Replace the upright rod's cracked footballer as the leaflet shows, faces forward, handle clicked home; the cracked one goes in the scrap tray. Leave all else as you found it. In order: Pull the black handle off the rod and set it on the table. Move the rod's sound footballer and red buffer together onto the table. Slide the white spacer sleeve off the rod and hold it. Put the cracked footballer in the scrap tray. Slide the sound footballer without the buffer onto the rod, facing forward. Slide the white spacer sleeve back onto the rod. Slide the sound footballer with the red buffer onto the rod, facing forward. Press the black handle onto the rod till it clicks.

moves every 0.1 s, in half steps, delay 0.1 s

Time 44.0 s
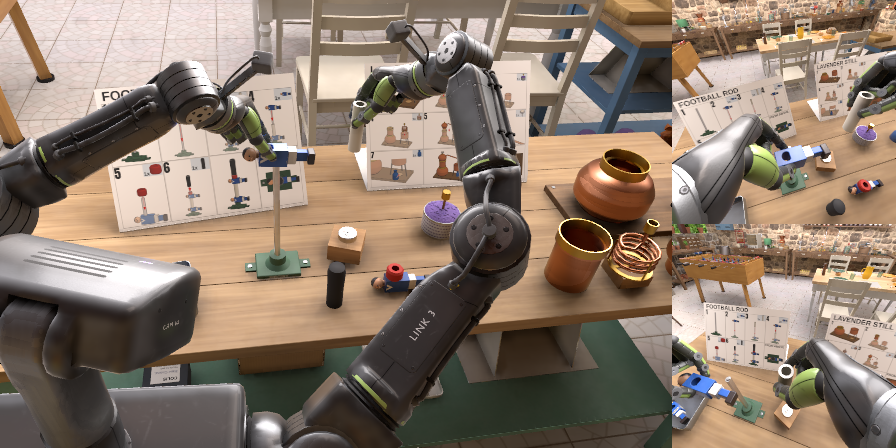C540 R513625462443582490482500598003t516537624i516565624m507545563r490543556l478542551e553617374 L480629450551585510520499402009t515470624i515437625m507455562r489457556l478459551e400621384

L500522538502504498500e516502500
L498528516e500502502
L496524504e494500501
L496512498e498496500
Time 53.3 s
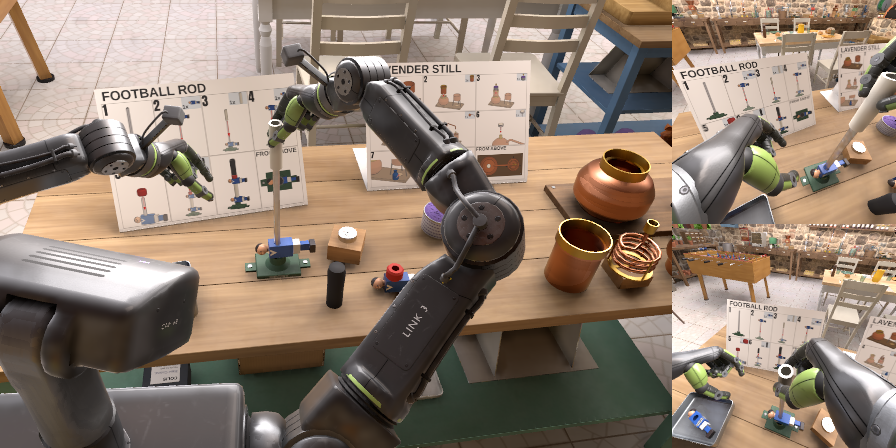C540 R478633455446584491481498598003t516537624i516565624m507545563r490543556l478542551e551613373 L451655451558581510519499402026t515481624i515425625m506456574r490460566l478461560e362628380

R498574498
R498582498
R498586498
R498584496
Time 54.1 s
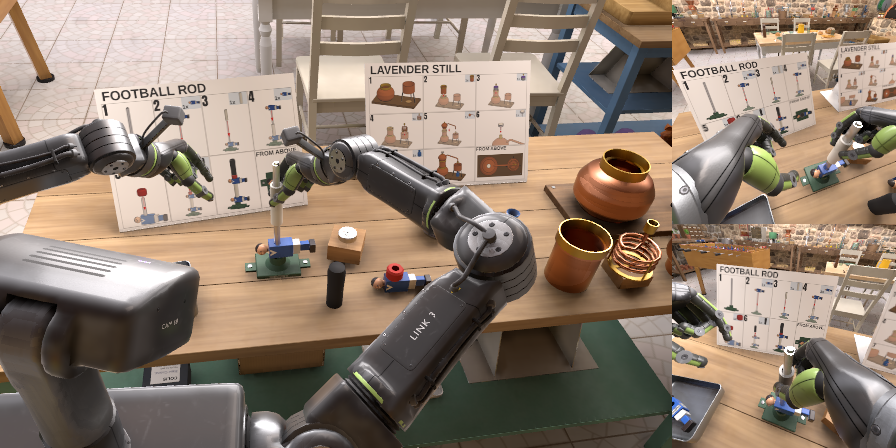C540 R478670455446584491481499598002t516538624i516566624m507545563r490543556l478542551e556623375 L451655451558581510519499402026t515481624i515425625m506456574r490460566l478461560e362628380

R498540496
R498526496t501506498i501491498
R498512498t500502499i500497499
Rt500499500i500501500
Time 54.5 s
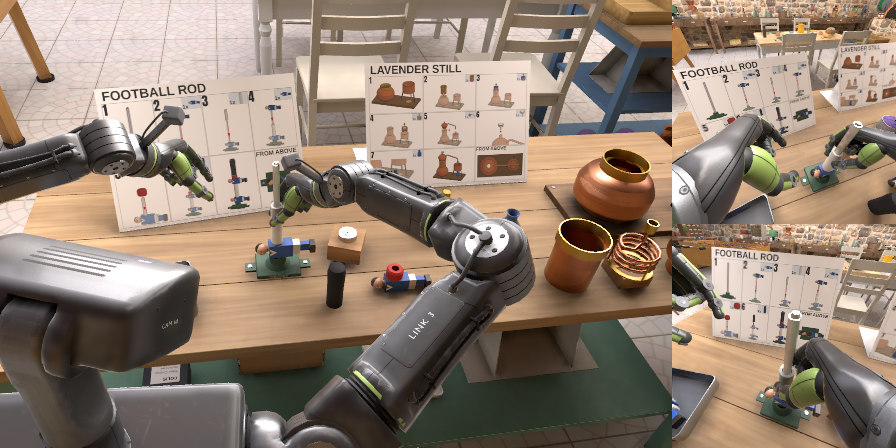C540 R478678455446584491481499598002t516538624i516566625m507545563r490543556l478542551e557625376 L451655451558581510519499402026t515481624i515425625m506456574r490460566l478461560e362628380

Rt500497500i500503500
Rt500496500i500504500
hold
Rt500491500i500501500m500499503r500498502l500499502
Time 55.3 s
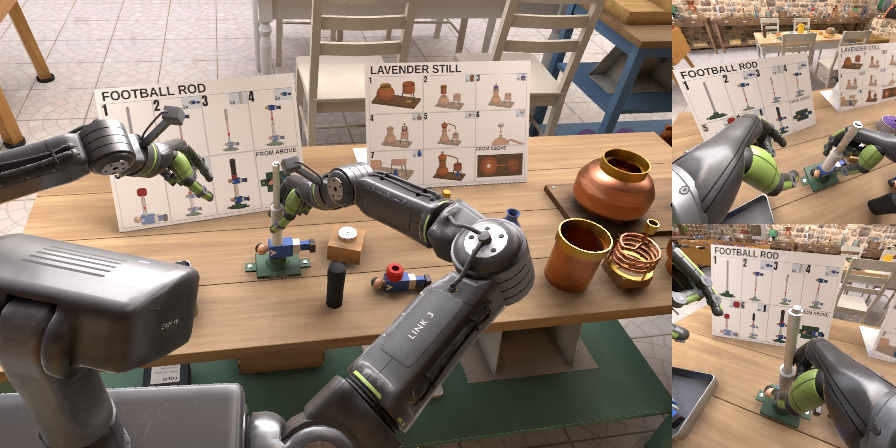C540 R478679455446584491481499598015t515526624i516569625m507543570r490541561l478539555e557625377 L451655451558581510519499402026t515481624i515425625m506456574r490460566l478461560e362628380

Rm500500502r500500502l500500503
Rm499500502r500500502
R502496498t500495500i500505501l500500502
R520486500m500501502r500499501
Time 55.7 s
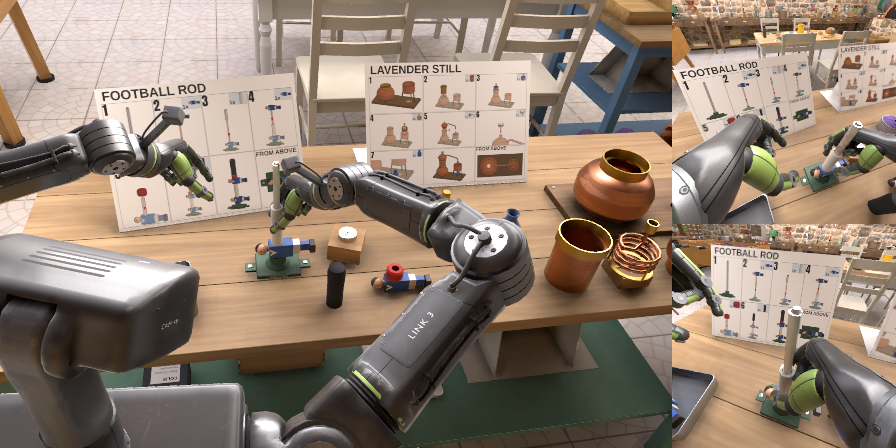C540 R478678455446584491481499598018t515524625i516570625m506543573r490541565l478539559e557626376 L451655451558581510519499402026t515481624i515425625m506456574r490460566l478461560e362628380

R544476505r500499501
R568474503500500498500
R585480499
R591492492500500498500
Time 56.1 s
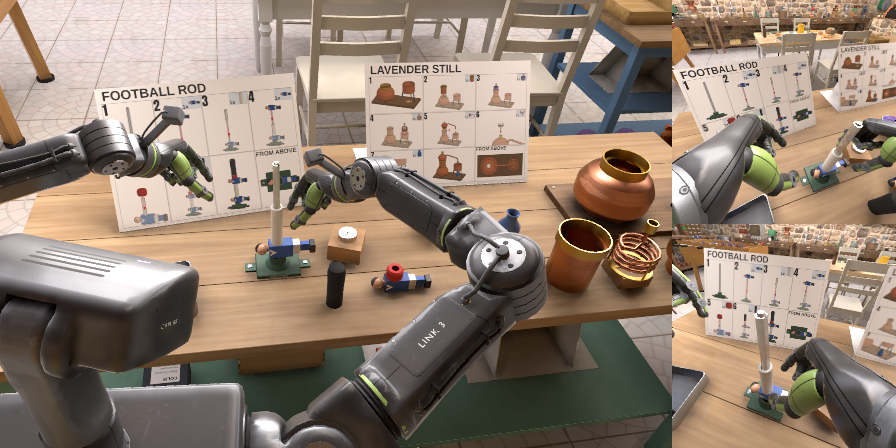C540 R492674456447584491481499598024t515520625i516574626m506544574r490540566l478539560e563630371 L451655451558581510519499402026t515481624i515425625m506456574r490460566l478461560e362628380

R592506486500500496500
R591512482501500494500
R591512482499500494500
R591514482499500494500
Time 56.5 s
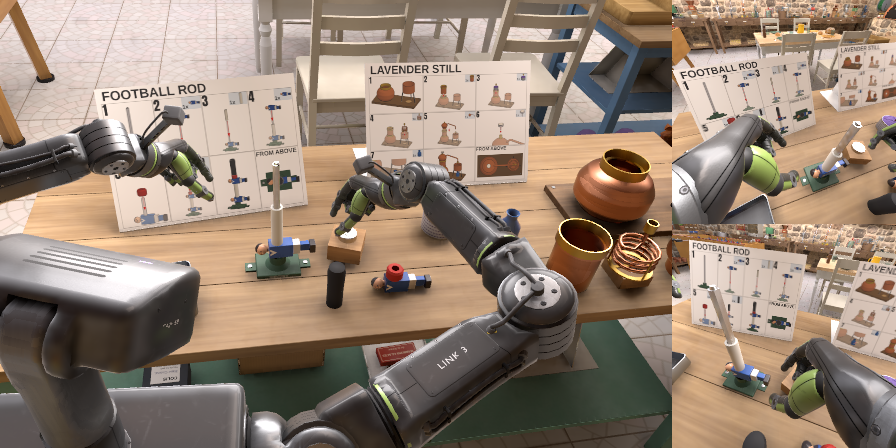C540 R514676454449586491481499598024t515520625i516574626m506544574r490540566l478539560e571636363 L451655451558581510519499402026t515481624i515425625m506456574r490460566l478461560e362628380

R589518482
R587526481500500496500
R584534483501500494500
R576544484501500494500
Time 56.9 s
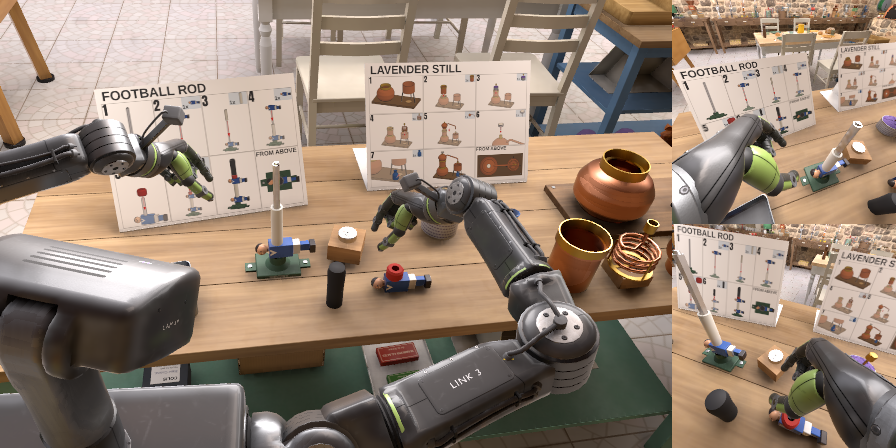C540 R534682450452588492481499598024t515520625i516574626m506544574r490540566l478539560e576643356 L451655451558581510519499402026t515481624i515425625m506456574r490460566l478461560e362628380

R568552485501500494500
R552546488
R533534490e502502496
R517518494500500498500
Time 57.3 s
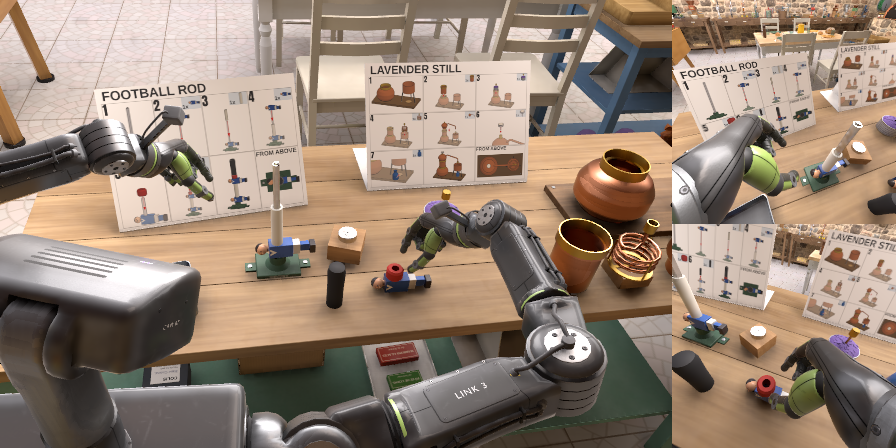C540 R546693448454589492481500598024t515520625i516574626m506544574r490540566l478539560e578646353 L451655451558581510519499402026t515481624i515425625m506456574r490460566l478461560e362628380

hold
R500498498
hold
hold
hold
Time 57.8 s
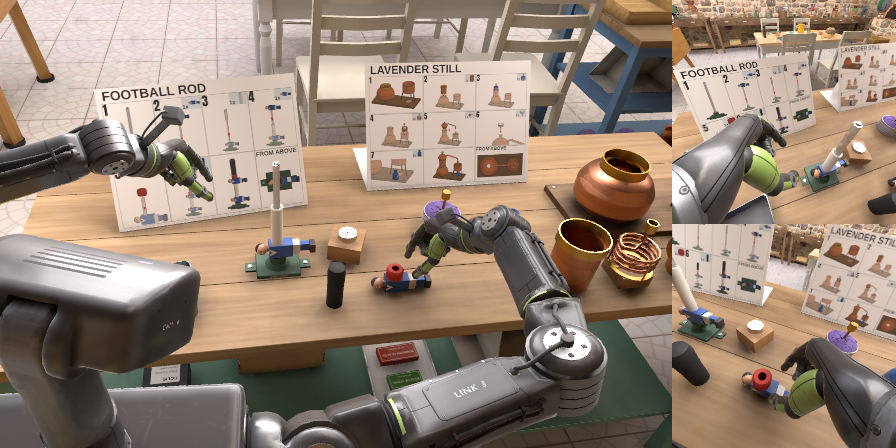C540 R547694448455589492481500598024t515520625i516574626m506544574r490540566l478539560e578646353 L451655451558581510519499402026t515481624i515425625m506456574r490460566l478461560e362628380

hold
R490512497500504500500
R485528494500508500500
R483534492500506500500
R483530492500504500500t500503500i500497500
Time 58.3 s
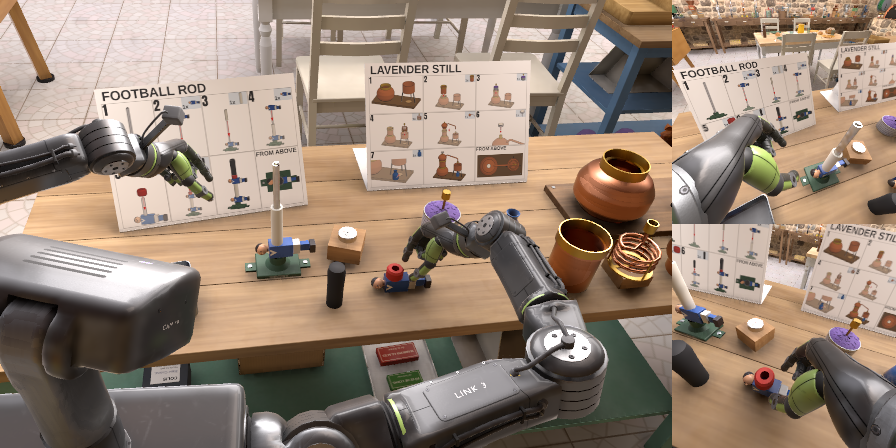C540 R545698448455589493485500599024t515520625i516574626m506544574r490540566l478539560e579647352 L451655451558581510519499402026t515481624i515425625m506456574r490460566l478461560e362628380

R483526494500504498500t500508499i500492499m500500499l501500499
R485522494t500502500i500498500m500499500l501500500
R490514497t500501500i500499500
Ri499501500
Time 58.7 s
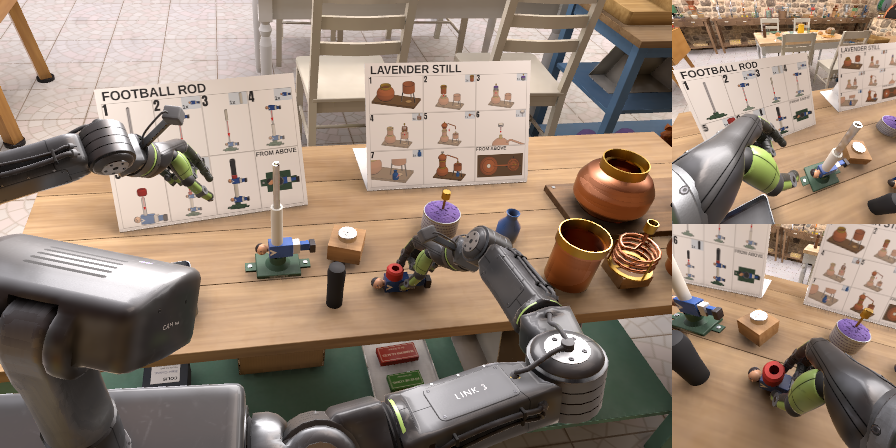C540 R542704447455589494487500599017t515525624i516569626m507543574r490540566l479539559e579648352 L451655451558581510519499402026t515481624i515425625m506456574r490460566l478461560e362628380

R498496498t500499500
Rt500505500i500494500m500501500
hold
Rt500505500i500494500
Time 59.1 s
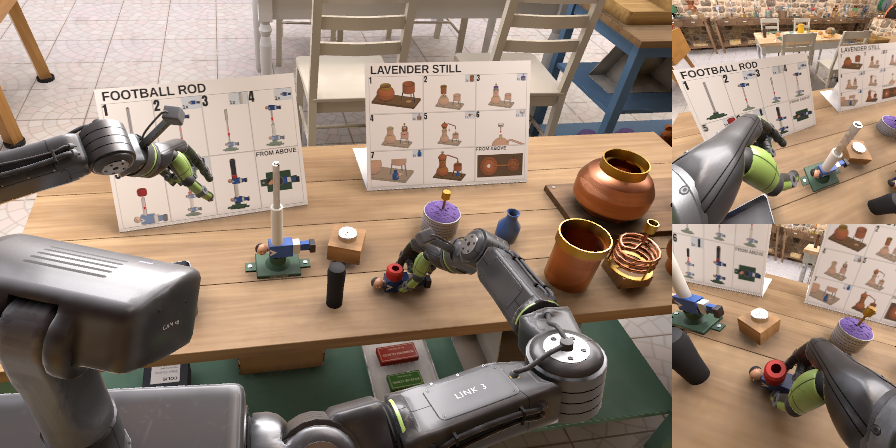C540 R542704447455589494487500599014t515526624i515567626m507543574r490540566l479539559e579648352 L451655451558581510519499402026t515481624i515425625m506456574r490460566l478461560e362628380

Rt500502500i500499500
Rt500508498i501490497m500500499r500500499l500500499
Rt501516495i503482494m500500497r500500497l500500497
Rt502523492i504476491
Rm500500497r500500497l500500497
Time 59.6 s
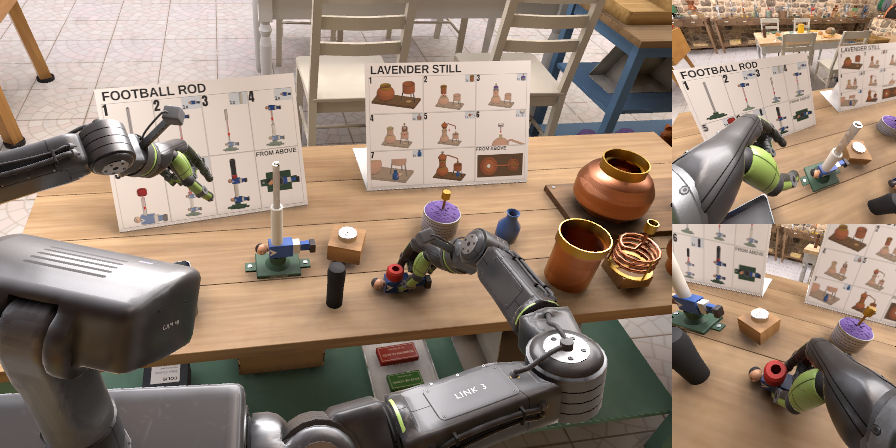C540 R542705447455589494487500599009t515529624i516564625m507544572r490540563l479540557e579648352 L451655451558581510519499402026t515481624i515425625m506456574r490460566l478461560e362628380

Rm500500497r500500497
Rm500500497r500500497l501501498
Rm500500497r500500497l501501498
R498492498
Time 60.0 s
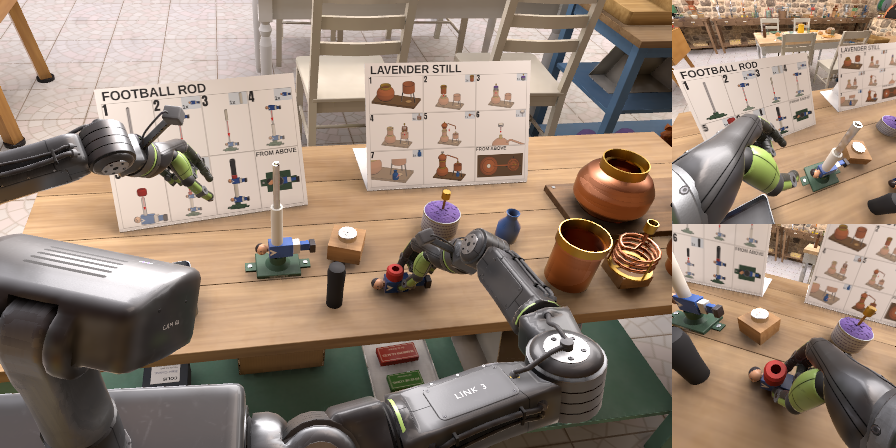C540 R542705447455589494487500599009t515530624i516564625m507544568r490540560l479540554e579648352 L451655451558581510519499402026t515481624i515425625m506456574r490460566l478461560e362628380

R496470500m500500497r500501497l500500498
R492442499
R480420502m500500497l500501498
R465410504
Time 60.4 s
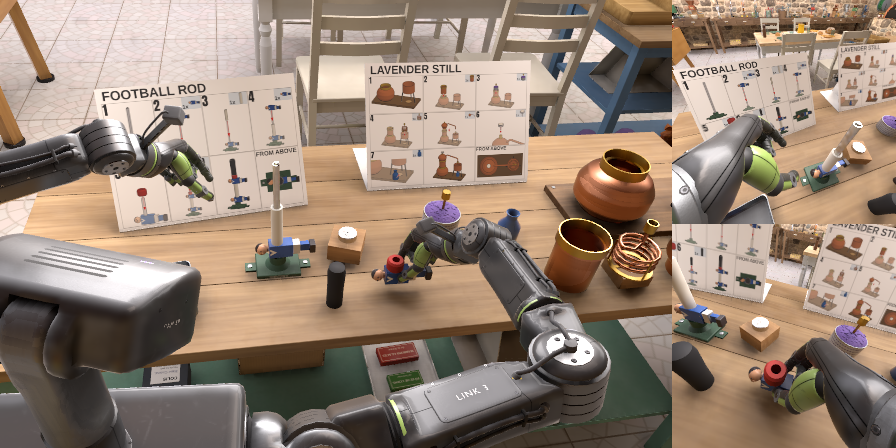C540 R540694447455589494487500599009t515530624i516564625m507544565r490541557l479541552e579645351 L451655451558581510519499402026t515481624i515425625m506456574r490460566l478461560e362628380

R451410507500498500500m500501498r499501499l500501499
R443414508
R441416510
R439416509t503522492r500502499
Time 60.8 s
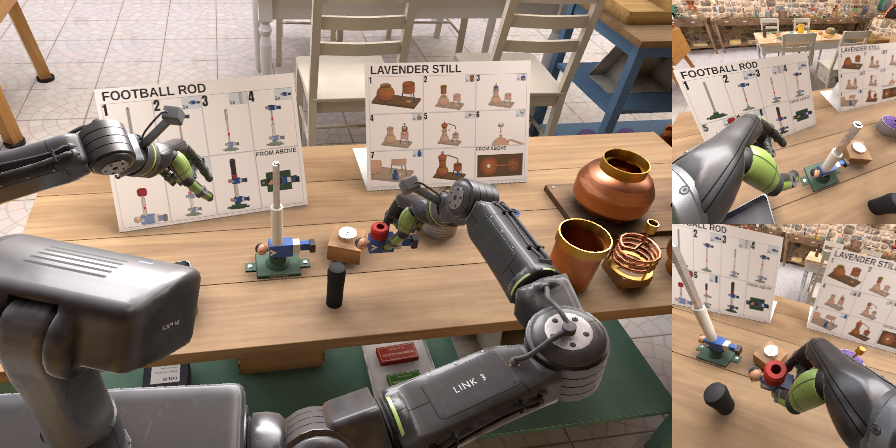C540 R528675449455589494486500599010t515530624i516564625m507545563r490541556l478542551e575637355 L451655451558581510519499402026t515481624i515425625m506456574r490460566l478461560e362628380

R439416509500498500500
R439416509
R439416509
R439416509
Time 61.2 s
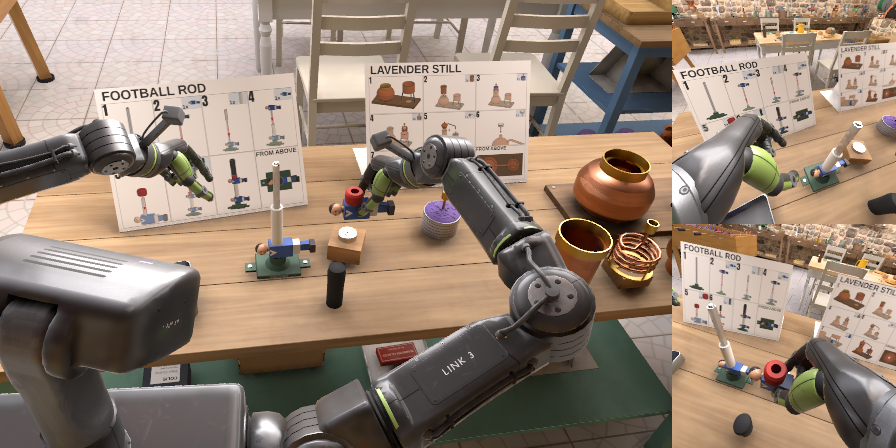C540 R515658451455589493485500599010t515530624i516564625m507545563r490543556l478542551e569625360 L451655451558581510519499402026t515481624i515425625m506456574r490460566l478461560e362628380

R439416507
R441416510502498500500
R441416510
R437420509
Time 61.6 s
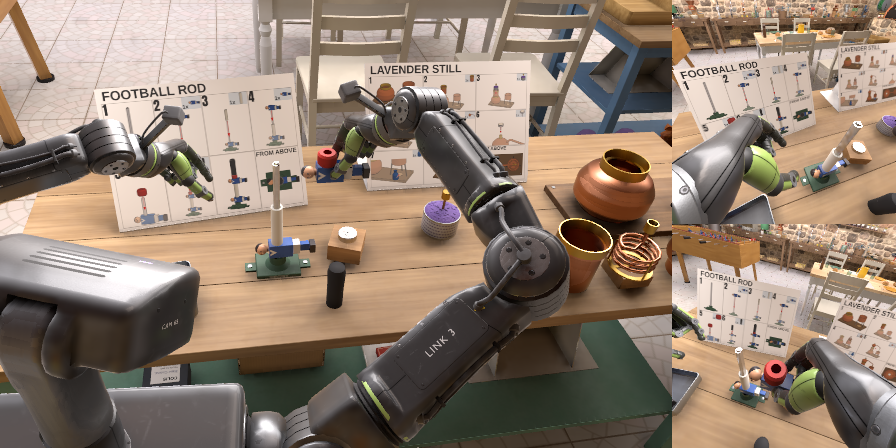C540 R502640454456589493484500599010t515530624i516564625m507545563r490543556l478542551e559615365 L451655451558581510519499402026t515481624i515425625m506456574r490460566l478461560e362628380

R426434510
R420456511
R430488510500498500500e464494530
R451512507e483508524
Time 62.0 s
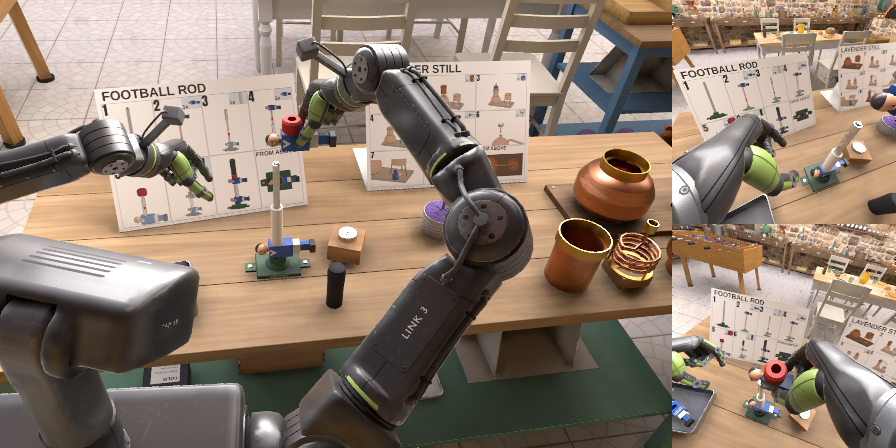C540 R485631456456589493483500599010t515530624i516564625m507545563r490543556l478542551e548608371 L450655451558580511519499402026t515481624i515425625m506456574r490460566l478461560e362628380

R473526503e497510512
R488526499
R496516498
R498506498
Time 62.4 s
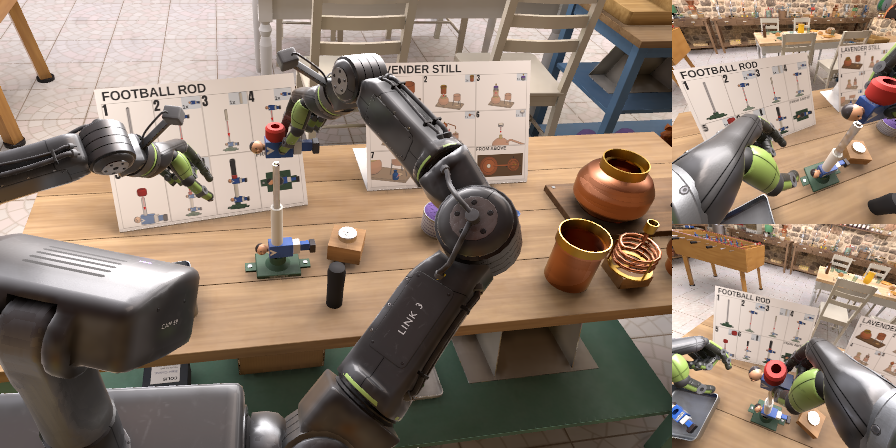C540 R482637457455589492483500599010t515530624i516564625m507545563r490543556l478542551e548610372 L451655451558581510519499402026t515481624i515425625m506456574r490460566l478461560e362628380

R498500498
hold
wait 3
R498500498
R498504498502502498500
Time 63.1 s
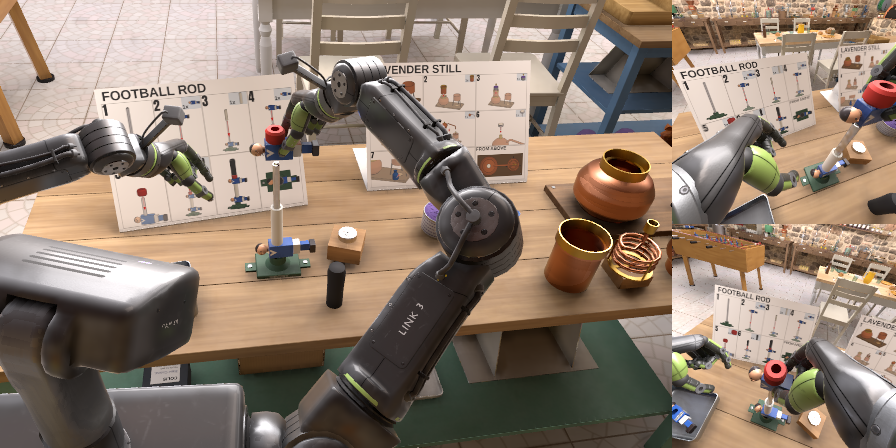C540 R482637457455589493483500599010t515530624i516564625m507545563r490543556l478542551e548610372 L451655451558581510519499402026t515481624i515425625m506456574r490460566l478461560e362628380

R500508498
R498506496
R498508496502500500500
R498508498
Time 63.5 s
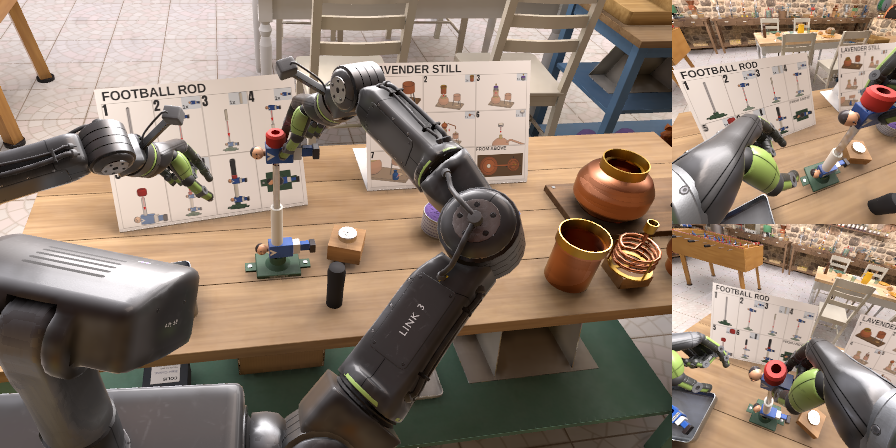C540 R482639457456590494484499599010t515530624i516564625m507545563r490543556l478542551e549611372 L451655451558581510519499402026t515481624i515425625m506456574r490460566l478461560e362628380

R498508498
R498508498
R498508498
R498506496
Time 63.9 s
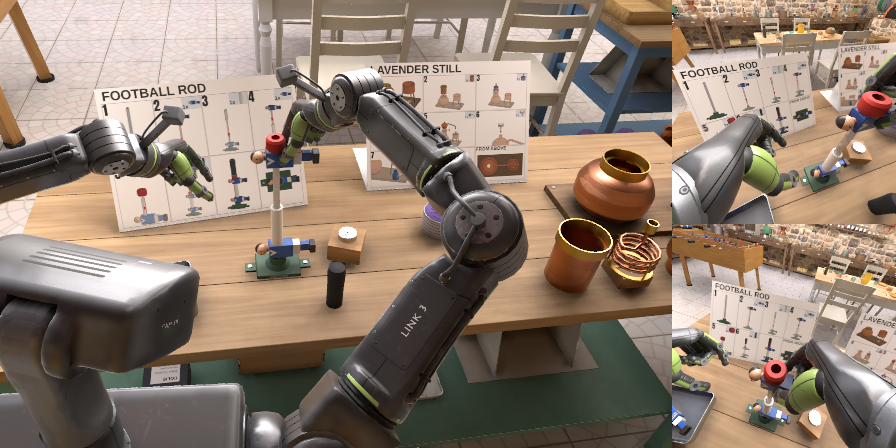C540 R482642457456590495484498599010t515530624i516564625m507545563r490543556l478542551e550611372 L451655451558581510519499402026t515481624i515425625m506456574r490460566l478461560e362628380

hold
hold
R496512498
R496528498
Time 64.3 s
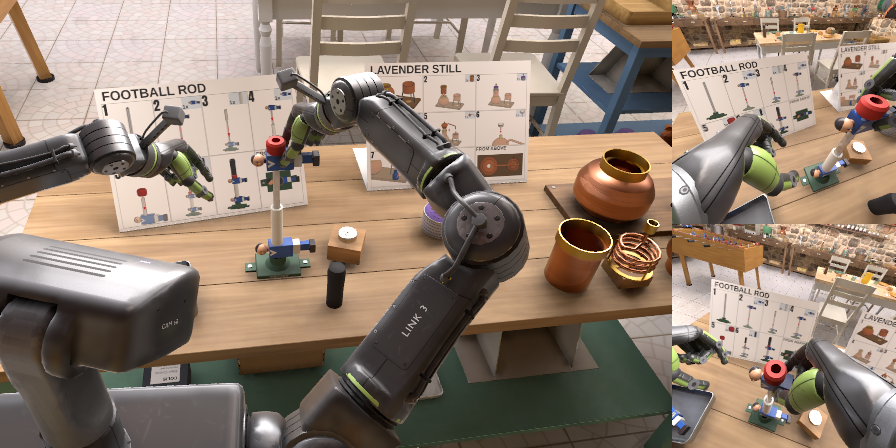C540 R482643457456590495484498599010t515530624i516564625m507545563r490543556l478542551e550612372 L451655451558581510519499402026t515481624i515425625m506456574r490460566l478461560e362628380

R498534496
R498534496
R496544496
R496556496
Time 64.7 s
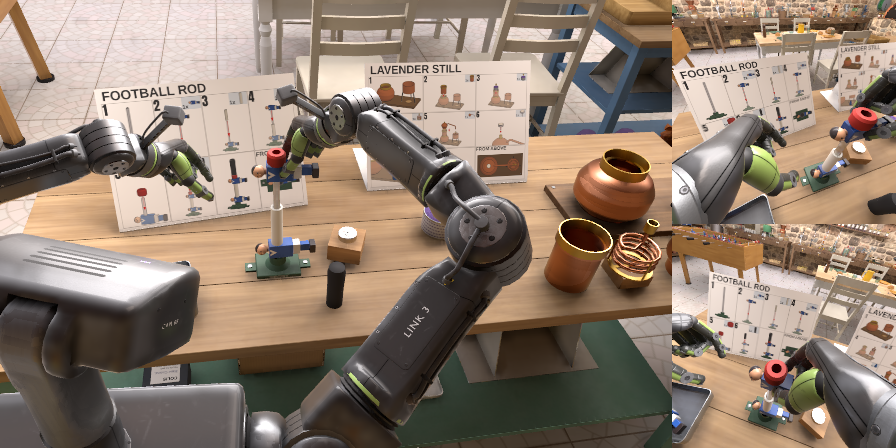C540 R482651457456589495484498599009t516530624i515564625m507545563r490543556l478542551e552614372 L451655451558581510519499402026t515481624i515425625m506456574r490460566l478461560e362628380

R496556496
R496548496
R496536496
R496526496t502516495i503482494
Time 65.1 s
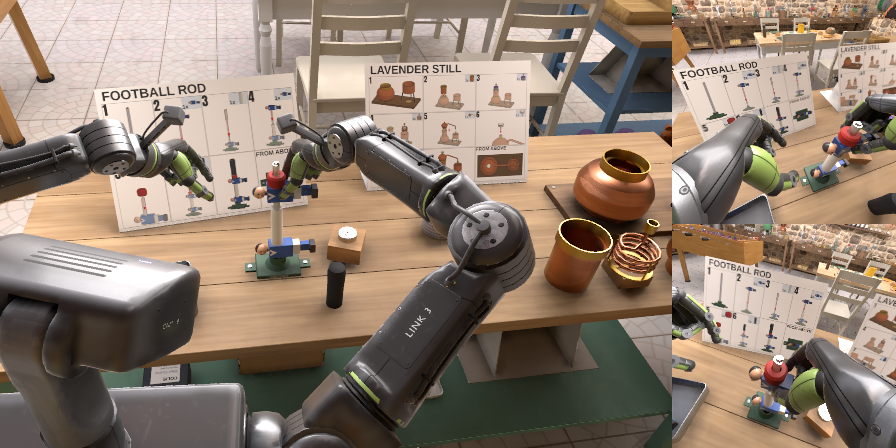C540 R482663457456589494484498599009t516530624i515564626m507545563r490543556l478542551e554617373 L451655451558581510519499402026t515481624i515425625m506456574r490460566l478461560e362628380

R496512496t501505499i501494499
Rt500499500i500501500
Rt500497500i500503500
Rt500495500i500504500
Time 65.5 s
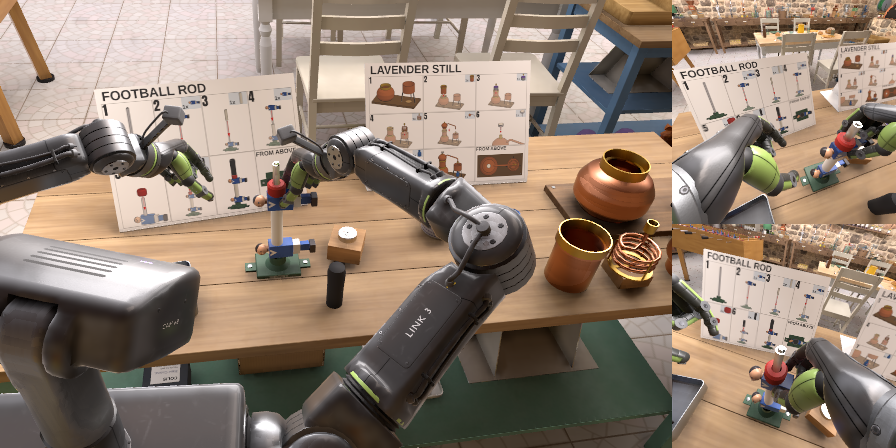C540 R482666457456590495484498599012t515529624i515567626m507545563r490543556l478542551e554618374 L451655451558581510519499402026t515481624i515425625m506456574r490460566l478461560e362628380

Rt500494500i500504499m500499505r500498504l501498502
Rt500496500m500500506l501498505
Ri500501500m499500506r500498507l501498505
Rm499500505l500499502
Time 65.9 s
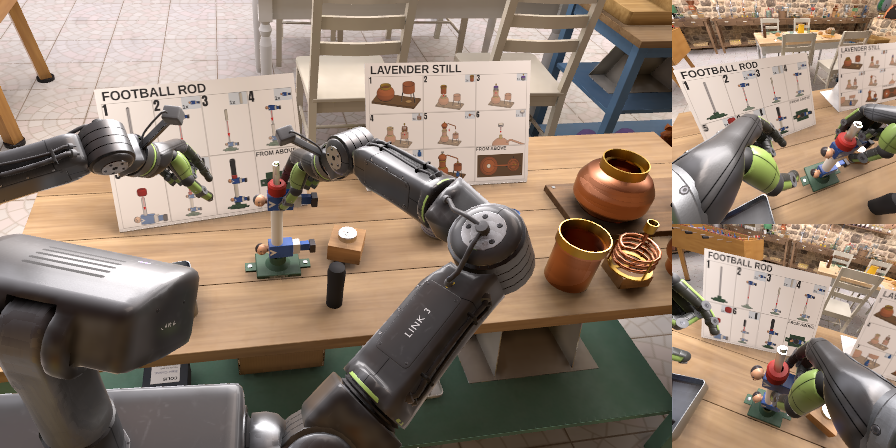C540 R482666457456590494484498599019t515524624i515571625m507545568r490541560l479540554e554618374 L451655451558581510519499402026t515481624i515425625m506456574r490460566l478461560e362628380

Rm500499505r500500504l500500502
Rr500500502l500500502
Rr500500502
Rr500500502l500500502
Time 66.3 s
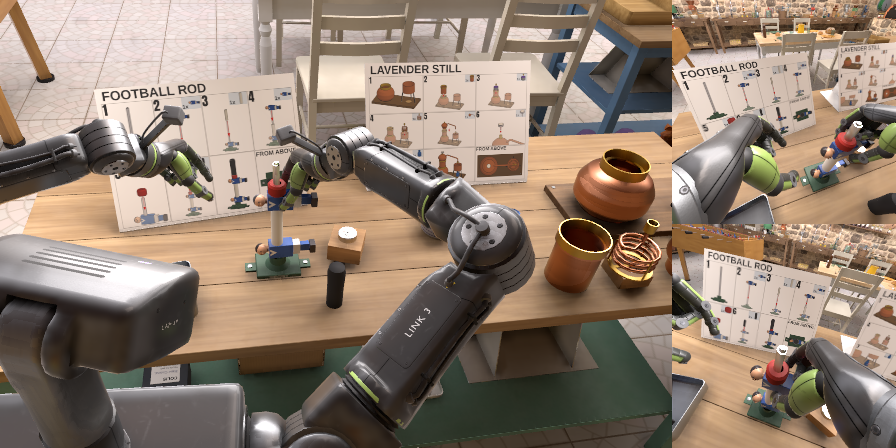C540 R482666457456590494484498599019t515523624i515571626m507544574r490540565l479539558e554618374 L451655451558581510519499402026t515481624i515425625m506456574r490460566l478461560e362628380

R500494498t500496501i500504500l500500502
R512470501
R530446499t500494500i500505500
R552442482500500502500t500494500i500505500
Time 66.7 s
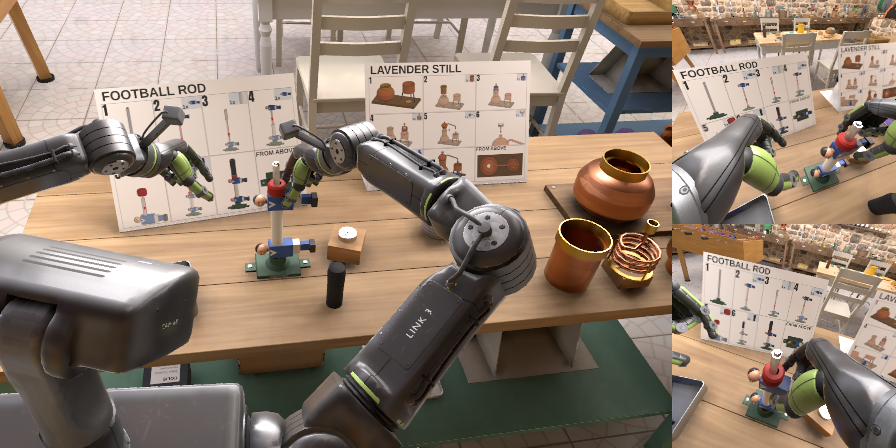C540 R485660457456590494484498599025t515519625i515575626m507544574r490540566l478539560e555617372 L451655451558581510519499402026t515481624i515425625m506456574r490460566l478461560e362628380

R570454464498498504500
R580482447497498506500
R579510436497498510500
R569542439497498510500
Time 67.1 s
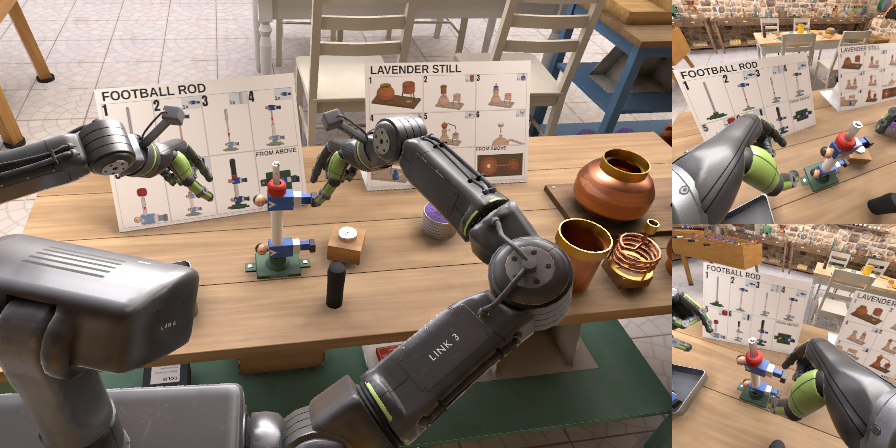C540 R503655447451587493484499599031t515515625i515579626m507544574r490540566l479539560e568625360 L451655451558580510519499402026t515481624i515425625m506456574r490460566l478461560e362628380

R558568448497498510500
R549584457497496508500
R540588464497496508500
R529574471497498506500
